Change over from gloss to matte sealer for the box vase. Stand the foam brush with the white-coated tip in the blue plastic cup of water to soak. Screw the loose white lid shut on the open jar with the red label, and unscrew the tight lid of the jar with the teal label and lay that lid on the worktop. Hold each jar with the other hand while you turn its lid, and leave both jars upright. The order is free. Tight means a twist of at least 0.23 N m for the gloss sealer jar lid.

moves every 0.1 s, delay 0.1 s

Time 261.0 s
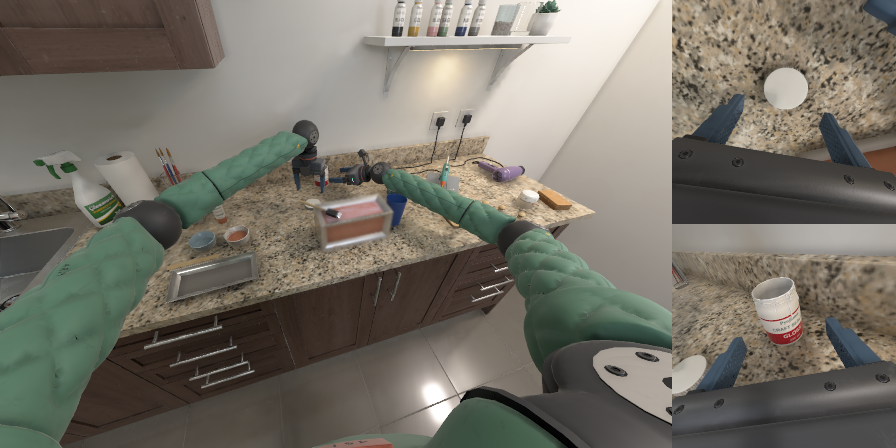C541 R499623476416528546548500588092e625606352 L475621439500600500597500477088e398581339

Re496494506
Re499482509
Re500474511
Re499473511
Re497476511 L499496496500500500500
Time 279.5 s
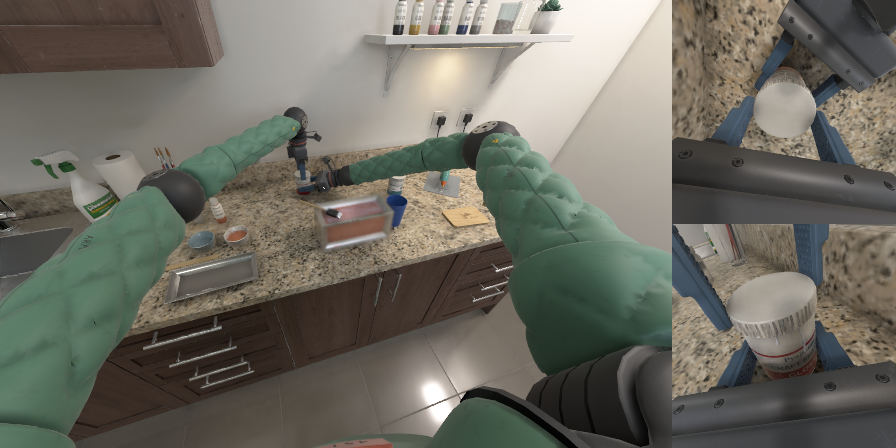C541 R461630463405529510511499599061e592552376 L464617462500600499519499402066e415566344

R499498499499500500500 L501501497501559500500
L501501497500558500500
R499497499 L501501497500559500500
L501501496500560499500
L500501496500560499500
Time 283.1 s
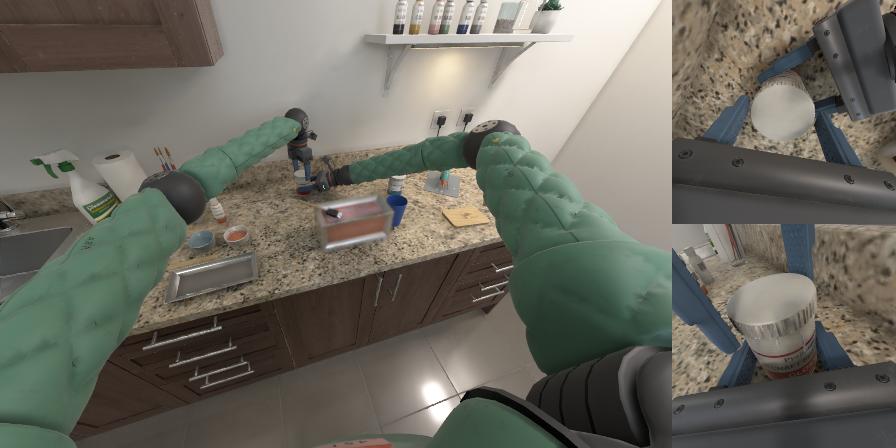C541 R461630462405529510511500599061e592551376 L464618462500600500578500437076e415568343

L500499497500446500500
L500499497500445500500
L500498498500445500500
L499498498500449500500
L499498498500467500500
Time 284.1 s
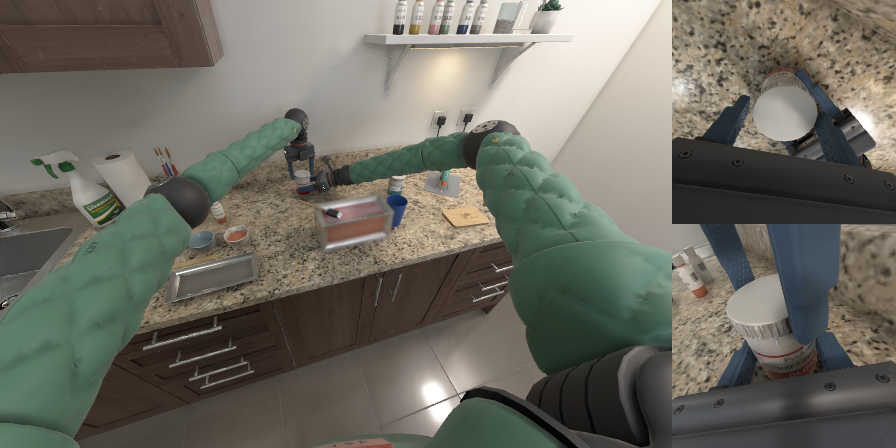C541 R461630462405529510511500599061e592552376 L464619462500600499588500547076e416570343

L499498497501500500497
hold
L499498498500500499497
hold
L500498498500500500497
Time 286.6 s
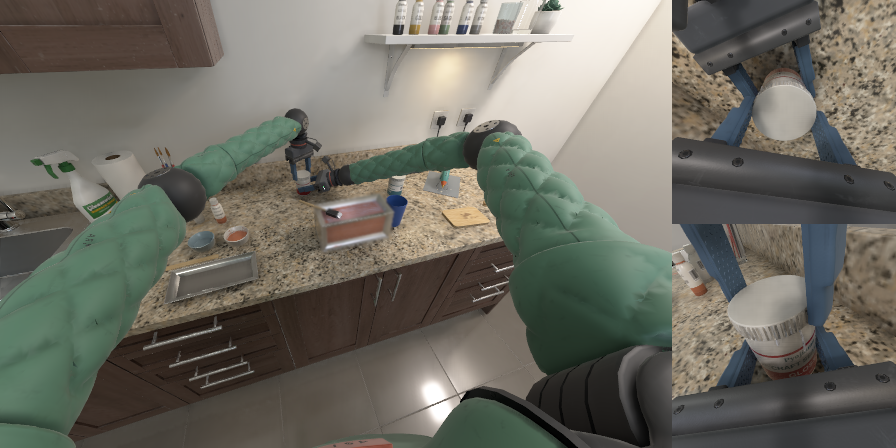C541 R461630462405529511511498599061e593551376 L464619462499600499422499437066e415564344

L500497497501551499500
L499497497501535499500
L499498497500515499500
hold
hold
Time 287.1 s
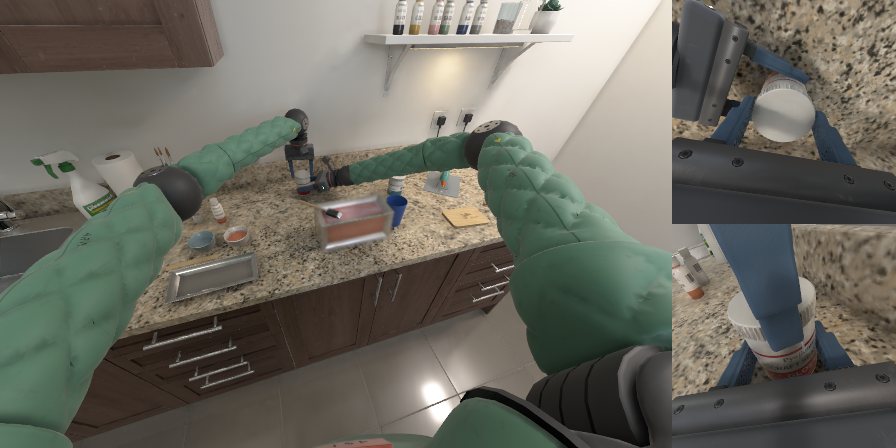C541 R461630463405529513513500599061e593552376 L464619462500600500401500488067e414564344

R499498498500496500506 L500498498500503500514
hold
hold
hold
L499496497500501500508
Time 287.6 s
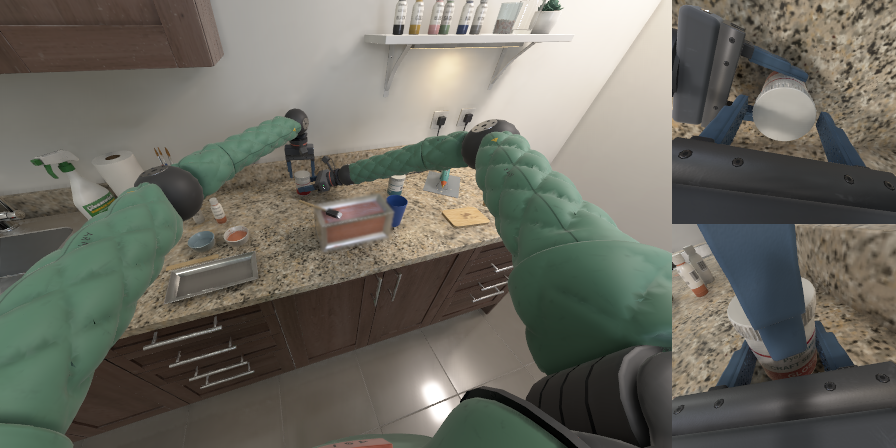C541 R461630462405530509509500600061e591551376 L464619462500600500400500490081e414564344

L499488497
L499478498e521495503
R500498498500501501500 L499469498e522493504
R500496499 L500466497e522490504
R502489501500502500500 L500471497e522488504
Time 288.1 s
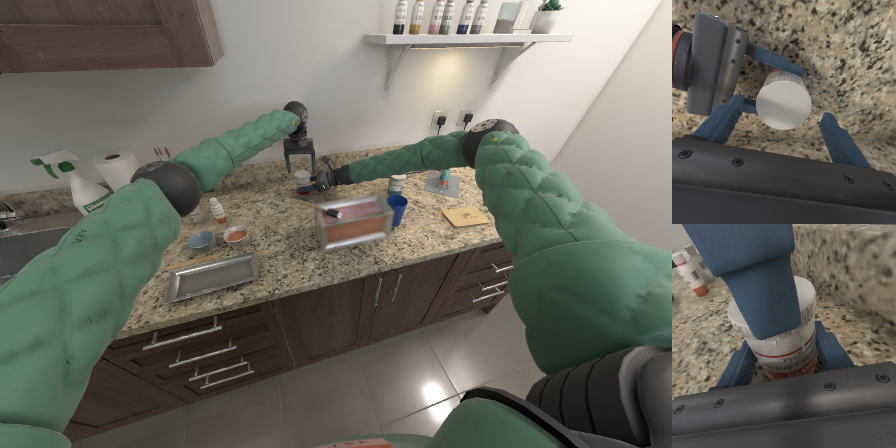C541 R461630462405529509510500600061e592551376 L464610462500600500400500491089e414560344

R505481505500504500500 L500478498
R514482512500508500500 L499488498
R522487521501513500500e507504498
R528495527500516500500
R529497529500518500500
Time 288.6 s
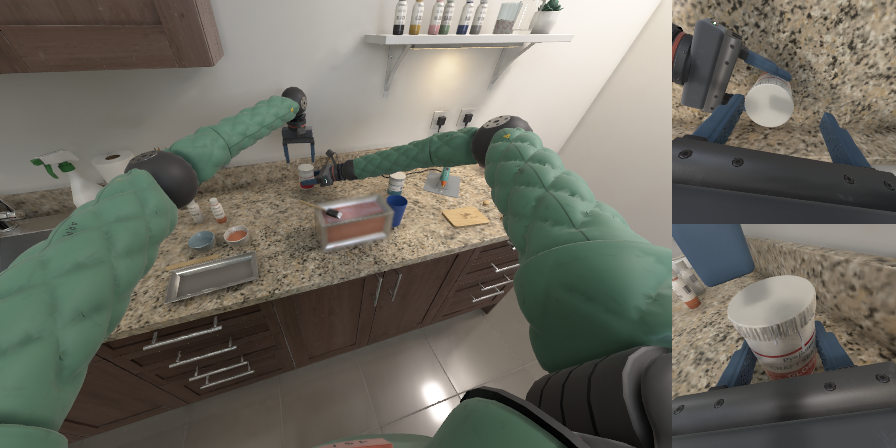C541 R466624468406529520521500598061e597549375 L464602462500600500400500491089e414556344

R527501526500516500500
R523503522500514500500 L499498498
R516506515500510500500
R509507508501506500500
R503510502501503500500
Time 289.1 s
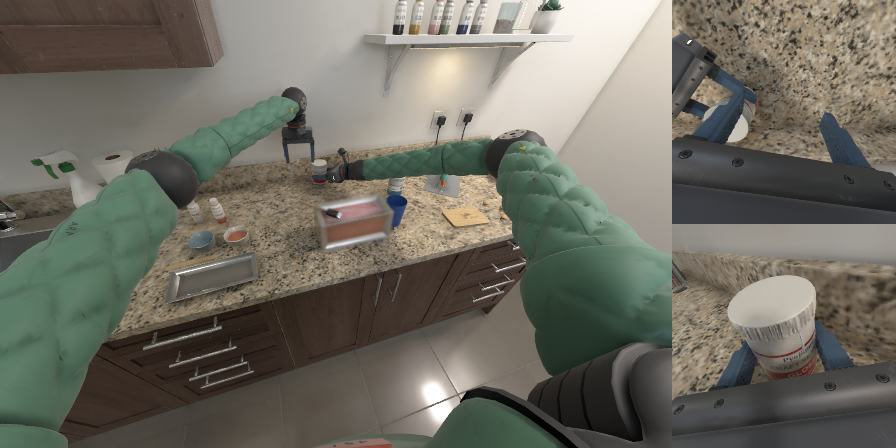C541 R480627481415529544546500589061e606558371 L464603462500600500400500491089e414556344

R501509500
R500506499
hold
hold
hold
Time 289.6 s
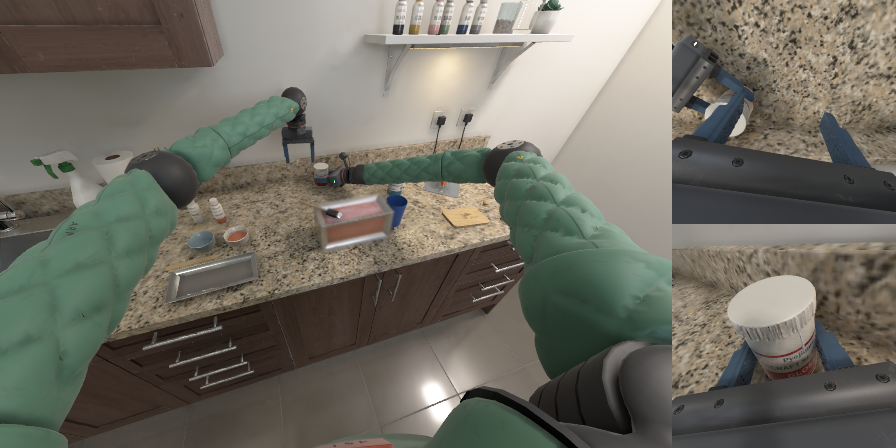C541 R480630482416529546548500588061e606561371 L464603462500600500400500491089e414556344

hold
hold
R499498498
R498498497
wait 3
R500498499500500500519
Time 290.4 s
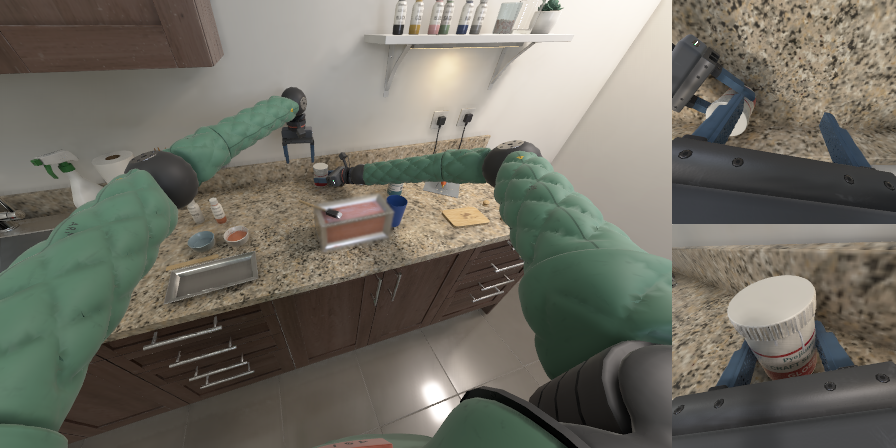C541 R480630482416529545547500588061e606561371 L464603462500600500400500491089e414556344

hold
hold
hold
R506497494500500500512 L500498492501498498496
R519492487e508494497 L501498481501494495500
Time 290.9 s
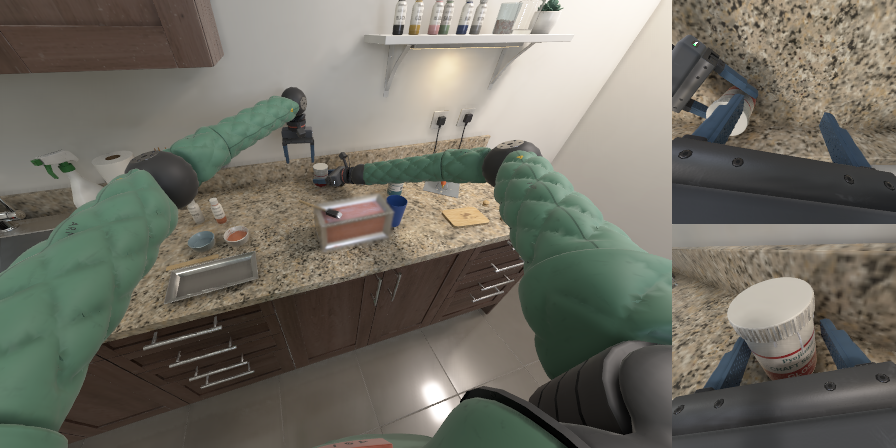C541 R480630482416529545547500588091e606561371 L464603462500600500400500491089e414556344

R533486481 L500497470501490491500
R541480476 L501495462501487489496
R542476476 L501495459501486488500
R540469481 L502496458501486487496
R538463485 L501496459501486487500
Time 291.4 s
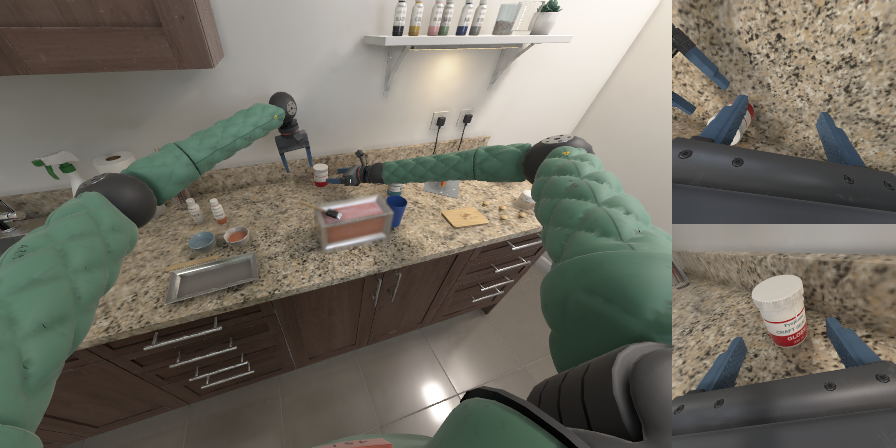C541 R498622472416529546548500588092e624555363 L465602446516599504405516472077e391564338

R536460487e518465486 L501496459501485487496
R535459487 L502496459501485487500
R534458487 L501496459501486487496
R538464487 L501494460501486487500
R544475485500501500500 L501495459501486487496
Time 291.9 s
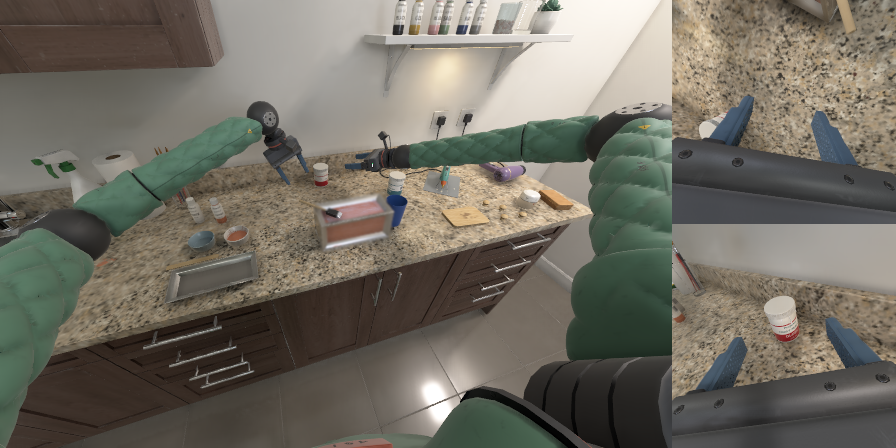C541 R520600466416529546548500588092e642535349 L466600423537592514424539448069e365579322

R549488484500503500500e528503476 L502495460501486487500
R552496484500503500500e531515473 L501496460501486488496e478529474
R553501485500503500500e530519473 L501496461501486488500e478527473
R553502484500503500500e528520472 L501496460501486487496
R551500484500503500500e526521472 L500495464501488488500
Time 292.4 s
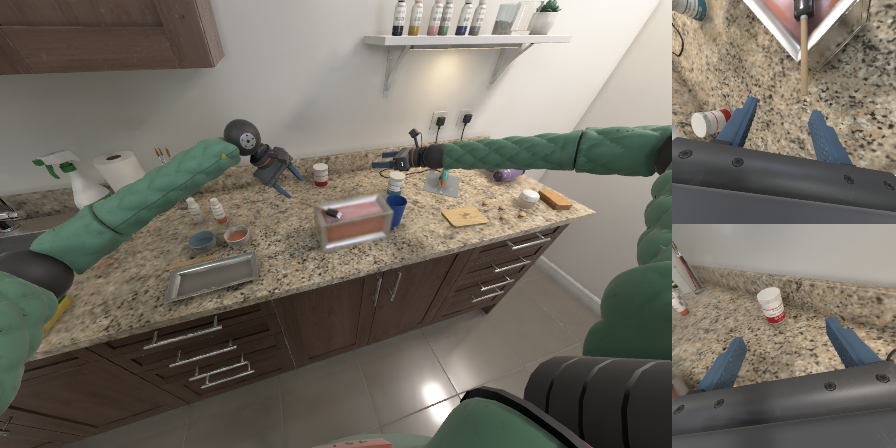C541 R546598458418529550552500585092e660540332 L467598403551582528450554433057e350591307

R551500483500503499500e526522469 L499496471501491491496
R552500484500503499500e524523469 L499497482500494495500
R553502485500503500500 L500499492
R549509486500503500500
R538520489500503500500
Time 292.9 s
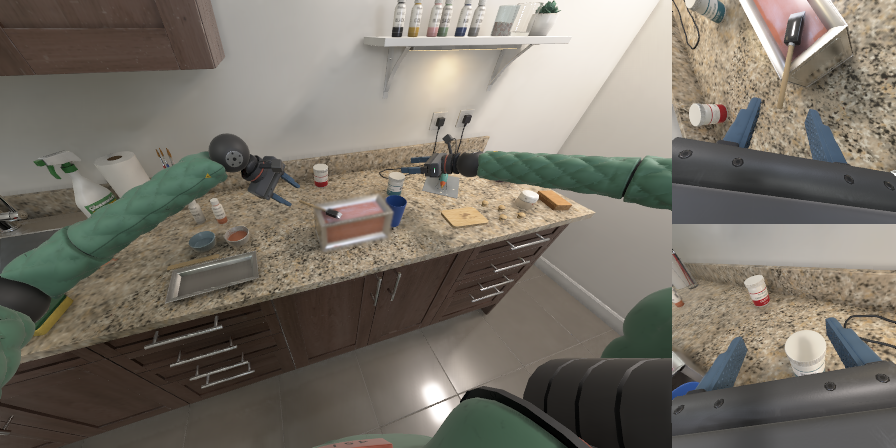C541 R571600452421529554557500582092e673549316 L467598396554577534462558429053e345596301

R523533494 L498499499500500499500
R506543499 L498498499500500499497
R495545502
R493538502 L499499499500500500497
R496523501e490506518
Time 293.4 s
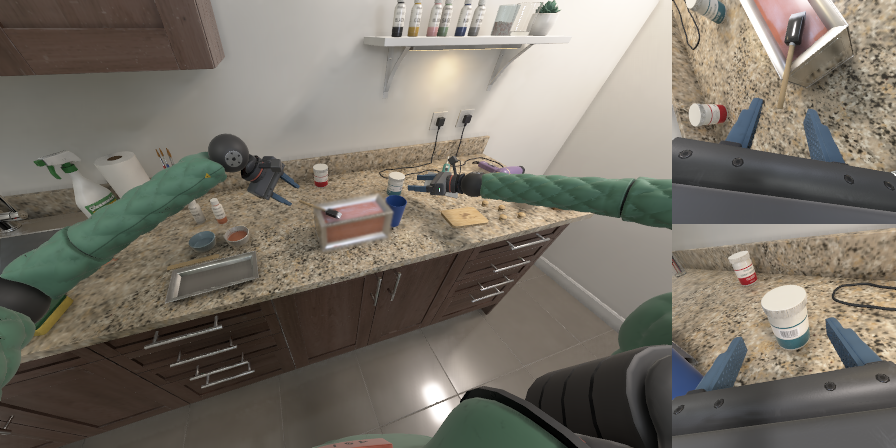C541 R578620451422529556559500581092e674556313 L467598396555577533462559428050e345596300

R498508498
L500497497
R500497498
hold
L499499500
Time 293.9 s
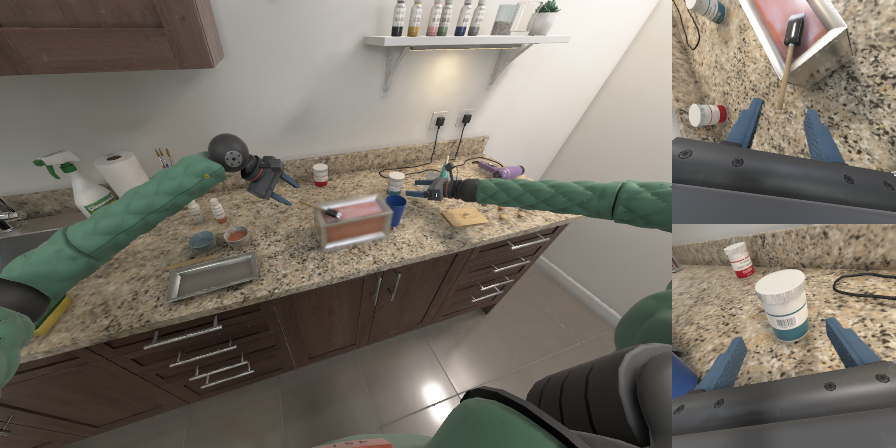C541 R578624451422529556558500581092e673557316 L467598396555577534462559428050e345596300

hold
hold
hold
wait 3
R501497499
hold
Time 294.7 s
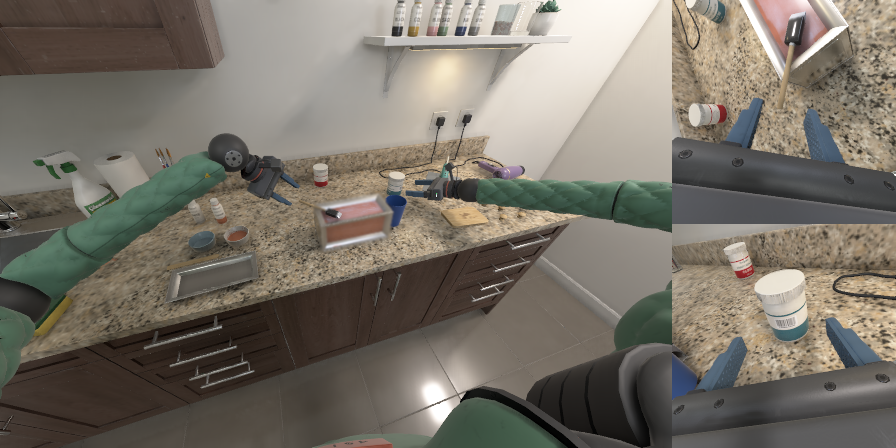C541 R578624451422529556558500581092e673557316 L467598396555577533462558428050e345596300

hold
hold
L506509504
L514519509500501500497
L518525511
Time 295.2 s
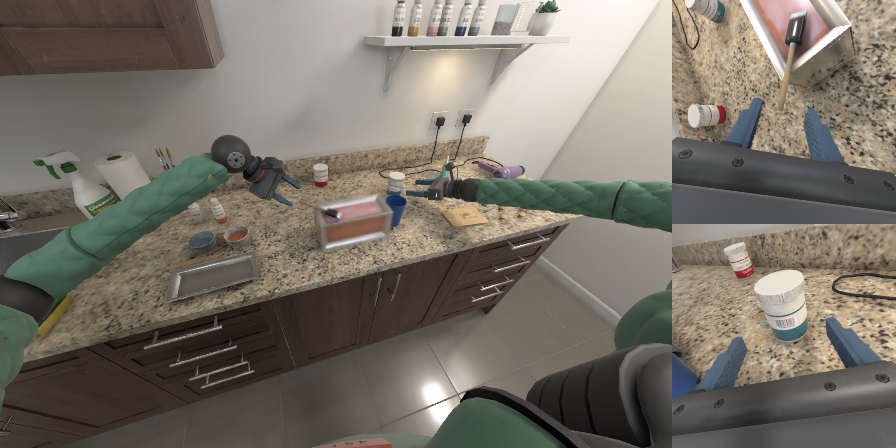C541 R578624451422529556559500581092e673557316 L469600397555577533462558428050e346596301

L516522510501501500497
R499497498 L514519508501500500500
L510513505501500500497
L506508502500500500500
L502502500500500500497
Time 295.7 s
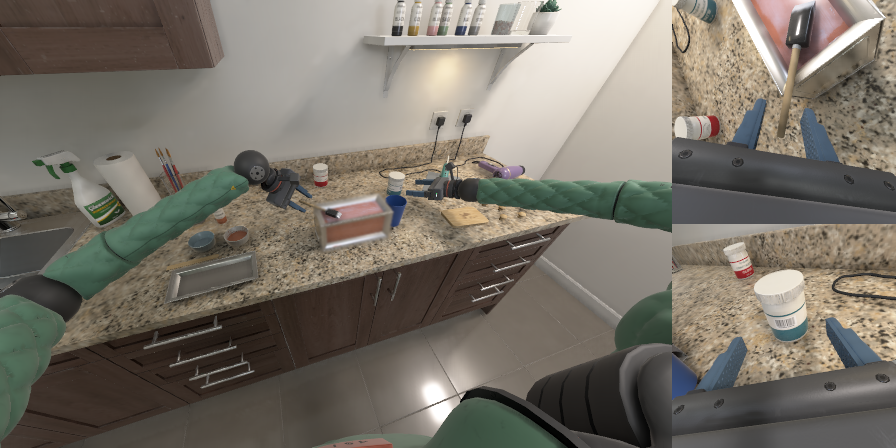C541 R578624451422529556559500581092e673557315 L476611402555577533461559429042e352602305

R499498499
L499498499500500500497
hold
L499499499500500500497
hold
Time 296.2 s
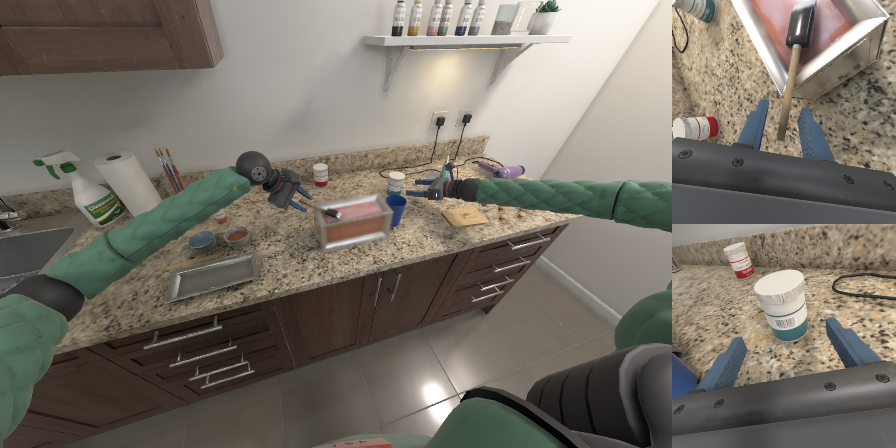C541 R578624451422529556559500581092e673557315 L476611402555577533461558429033e353602305

L499498498500500500497
hold
L499498498500500500497
hold
L500499499501500500497
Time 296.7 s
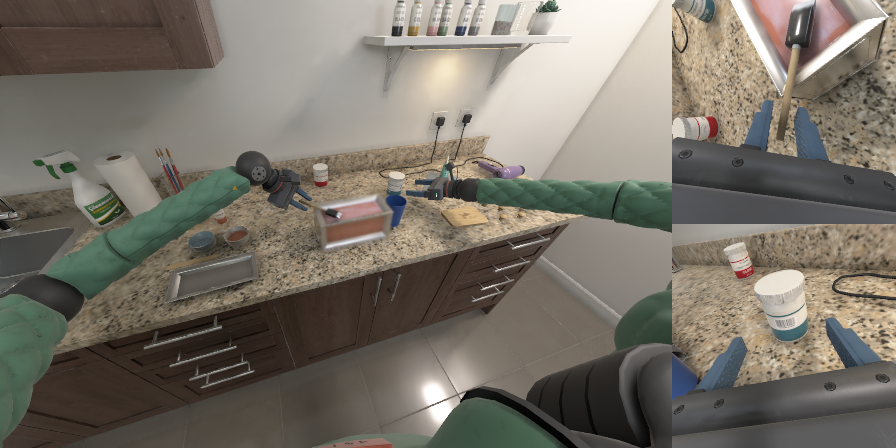C541 R578624451422529556559500581092e673557315 L476611402555577532461558429027e353602305

hold
L500498499500500500497
hold
L499498498500500500497
hold
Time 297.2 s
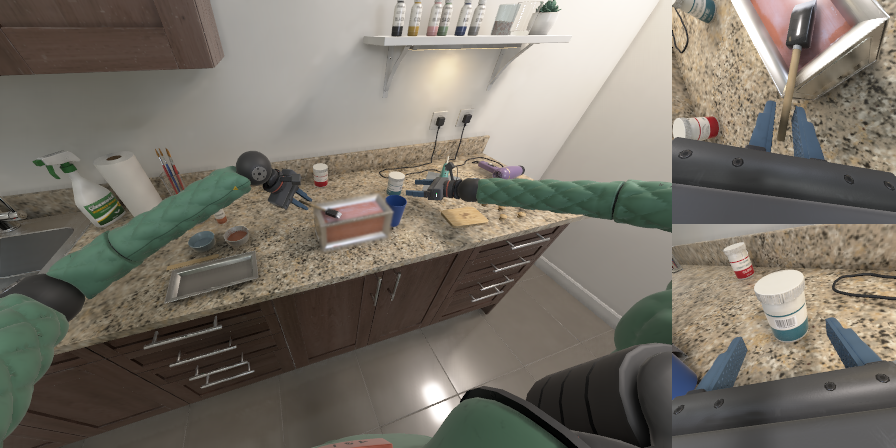C541 R578624451422529556559500581092e673557315 L476611402555577533461558429018e353602305

L499499499500500499497
hold
L499499499500500500497
hold
L500498498500500500497
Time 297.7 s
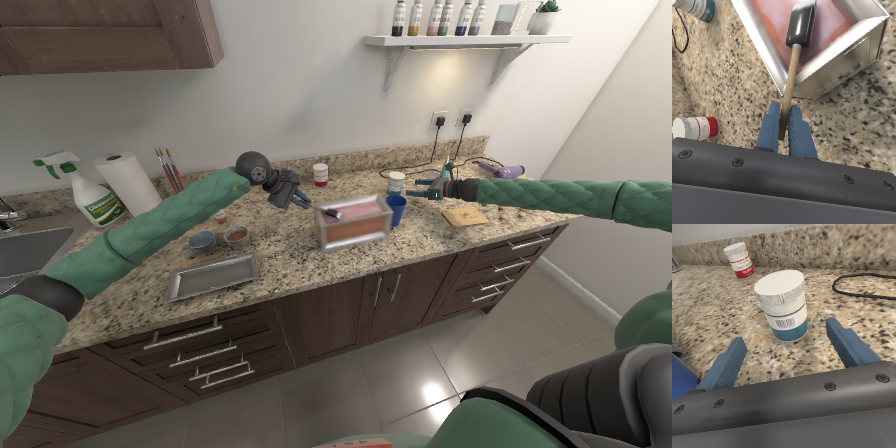C541 R578624451422529556559500581092e673557315 L476611402555577533461558429012e353602305

hold
L499498498500500500497
hold
L499496499
L500486499
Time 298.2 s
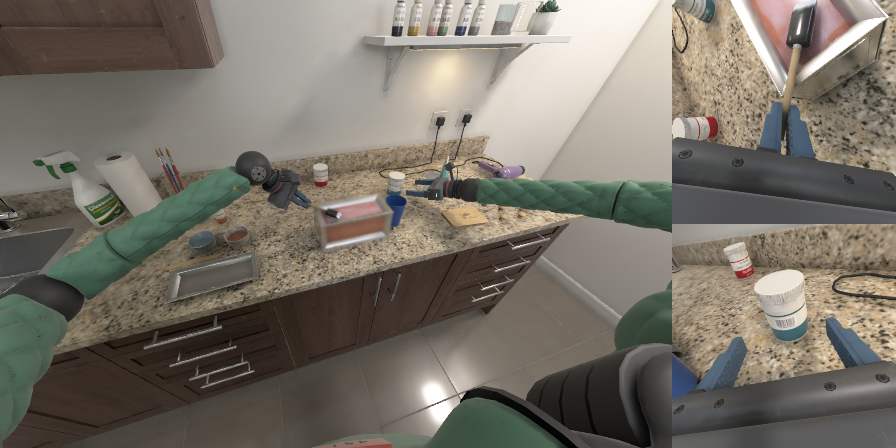C541 R578624451422529556559500581092e673557315 L476611402555577532461558429008e353602305

L500475499
L499471498
L499475498
L499484499
hold
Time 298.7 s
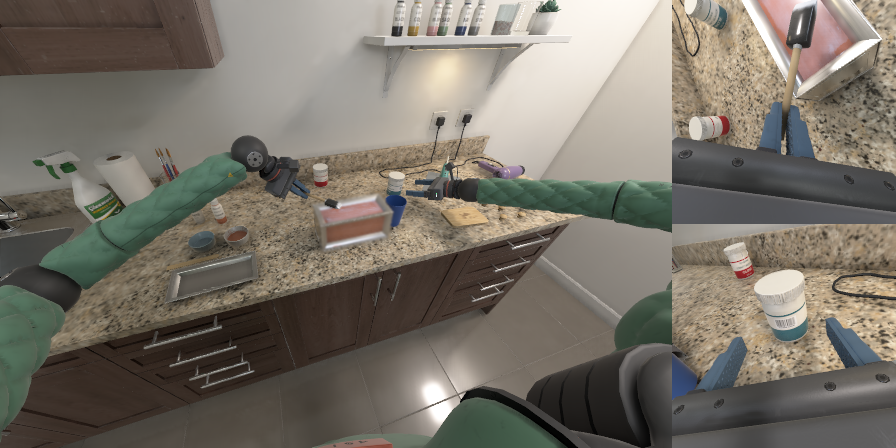C541 R578624451422529556559500581092e673557315 L476601402555577533461558429008e353597307

hold
hold
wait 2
L510487501504503503500
L522475505507506507500
L533466509509508511500
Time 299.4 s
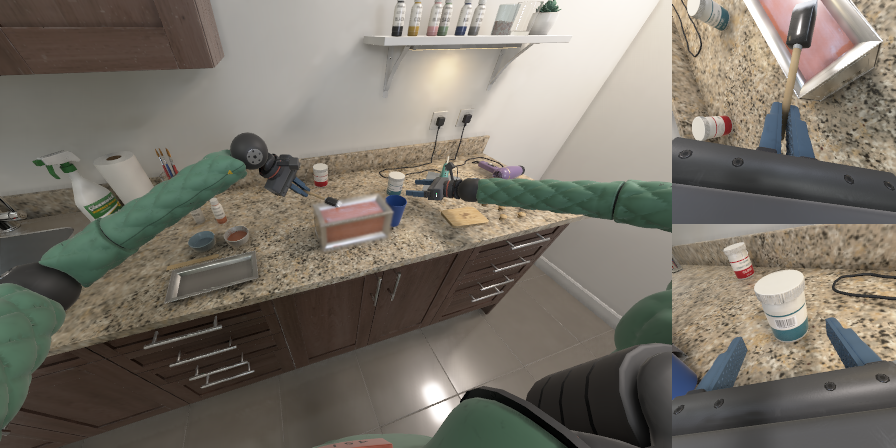C541 R578624451422529556559500581092e673557315 L477599403555577533459559430008e354595309

R501498499 L536466510510509512500
L538467510511510513500
R499497498 L537470510511510513500
R498497498 L538472510512511513500
L537475511512510512500
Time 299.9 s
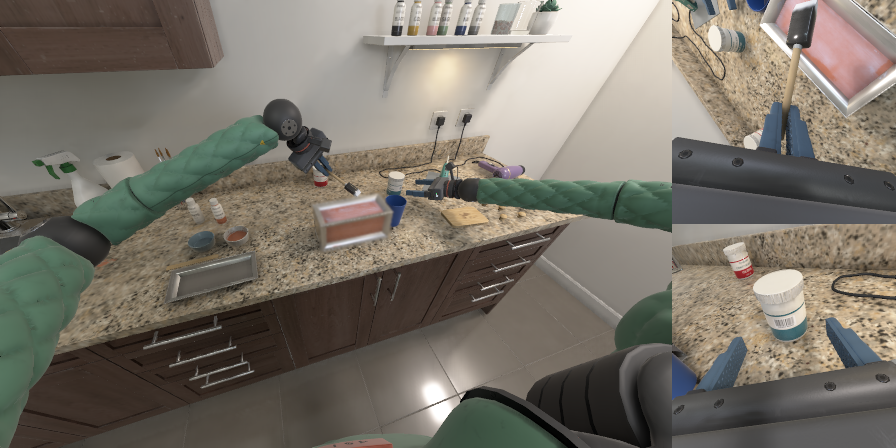C541 R578624451422529556559500581092e673557315 L498582409542581540434558452008e372574328

L537481510511510512500
L538484510511510513500
L539487511511511513500
L537490511511510512500
L537494511511510512500
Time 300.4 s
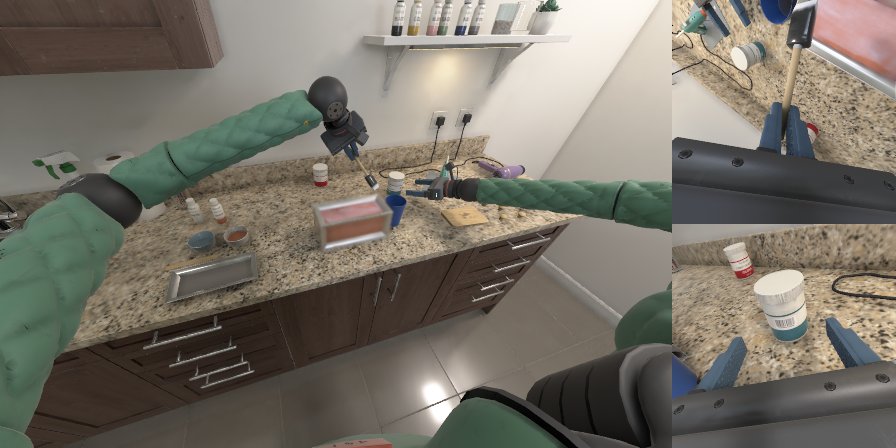C541 R578624451422529556559500581092e673557315 L516574415533581548417549475008e387562337

L538498510512510513500e543486515
L538502510512510513500
L538505510511510512500
L537508510511510512500
L536511510511510512500
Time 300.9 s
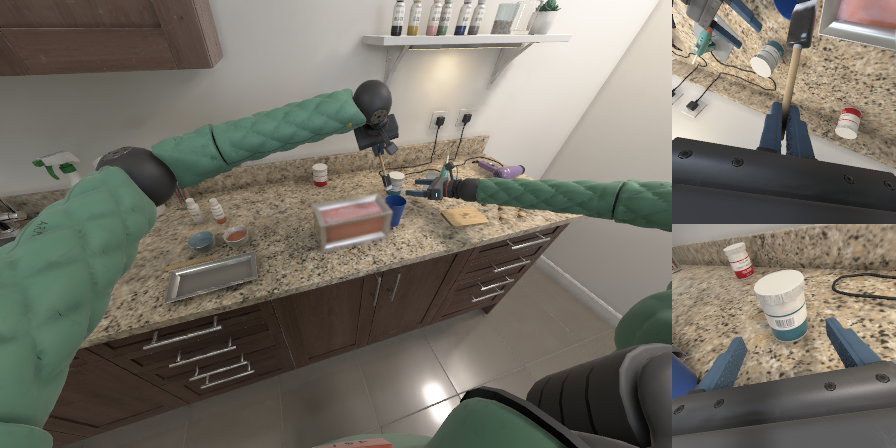C541 R577624451422529556559500581092e672557315 L536575421525577558405531499008e405553343

L530511508509509510500
L522508506507506507500
L511504502504503504500
hold
L498498499
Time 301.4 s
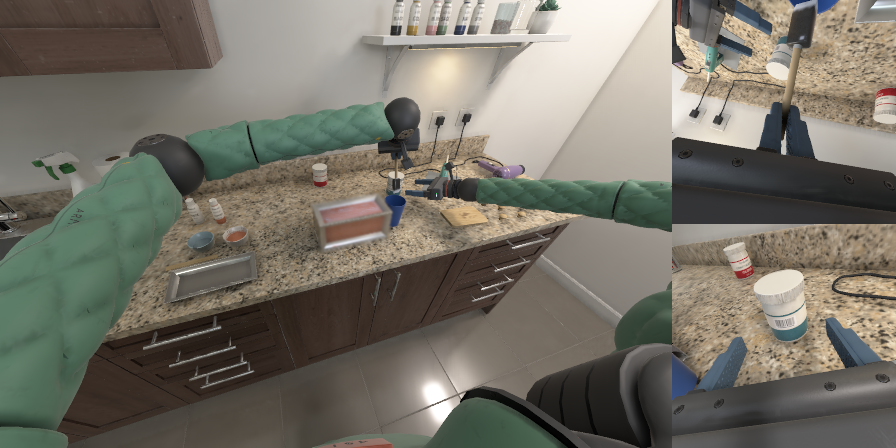C541 R577624450422529556559500581092e672557315 L549580425521572566402514515008e419549346

L498498499500500499500
hold
L500501498
L500513497e508515502
L500527495e506524502
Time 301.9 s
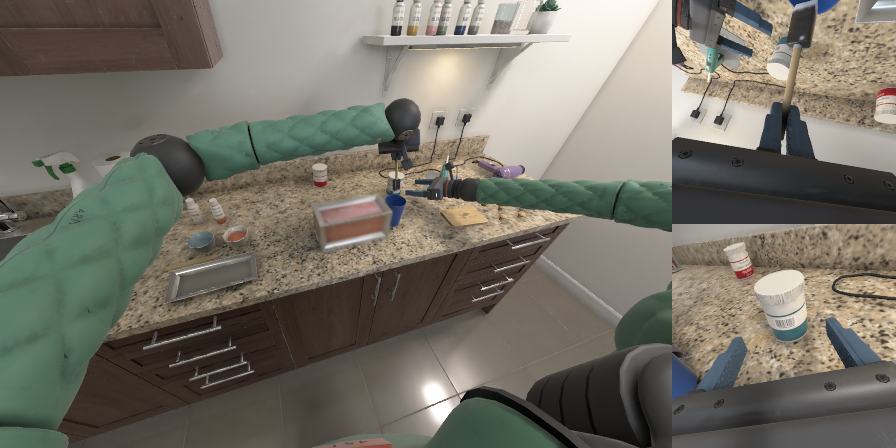C541 R577624450422529556559500581092e672556315 L550581425521572566402515515008e419551346

L500537493
L500541493
L500535494
L500530494
L500525495
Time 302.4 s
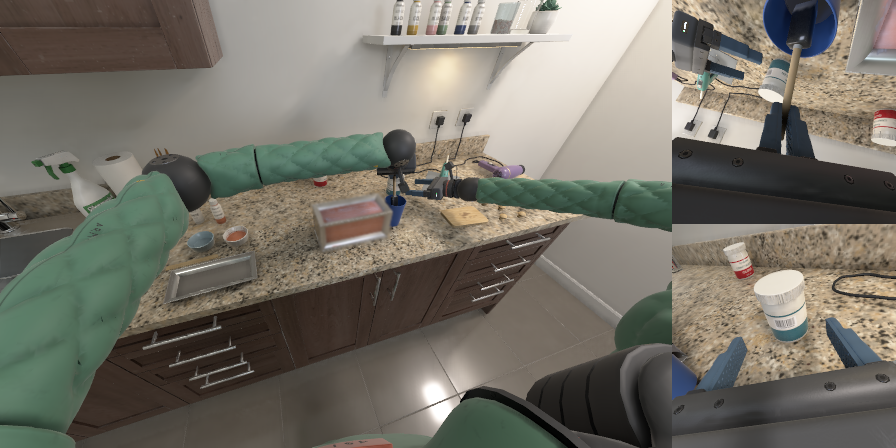C541 R577624450422529556559500581092e672557315 L550600423521572566402515515008e418561346

L500521496
L500511497
hold
hold
L499498499
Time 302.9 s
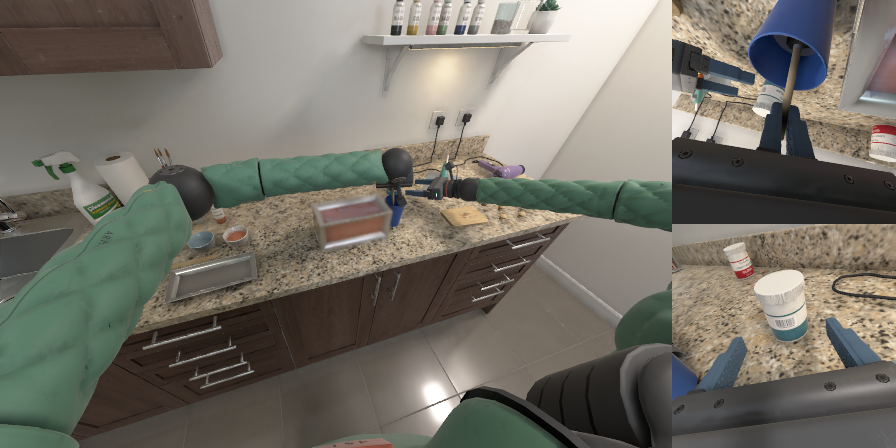C541 R577624450422529556559500581092e672557315 L550608422521572566402515515008e418564346

hold
hold
hold
L499498499
hold
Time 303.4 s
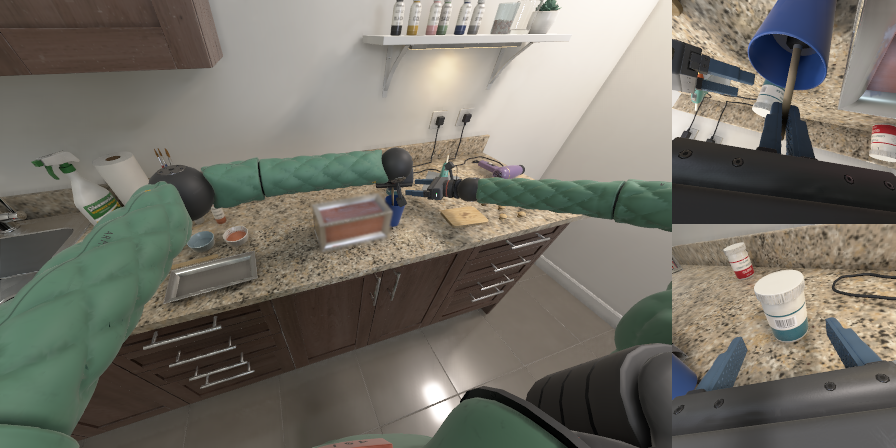C541 R577624450422529556559500581092e672557315 L550608422521572566402515515008e418564346

hold
hold
R491502505 L499498499500500500540
R481507513 L499496497500500500540
R474510518 L497487491500500500540
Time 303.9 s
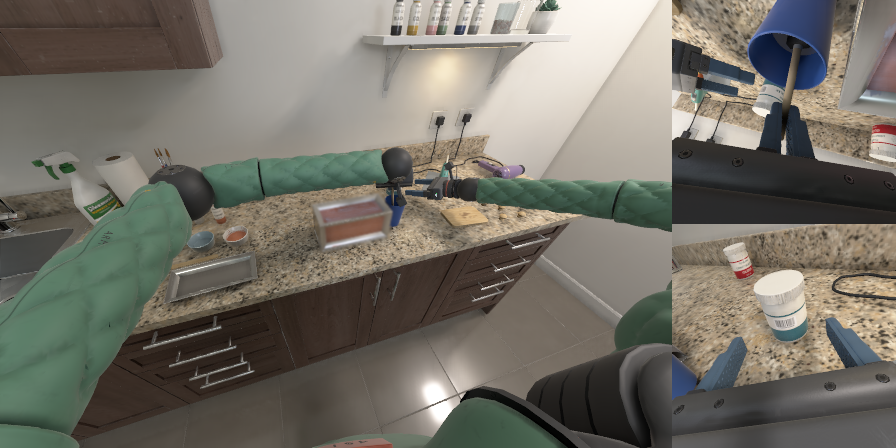C541 R575625452422529556558500581092e669557319 L550607423521572566402514515023e418564346

R475510519500500500496 L494475484500500500540e498495500
R477507515 L493463477500500500533
R481503512500501500496 L492459473
R484501510500501500496 L493463476
R486501508500500500496 L495473482
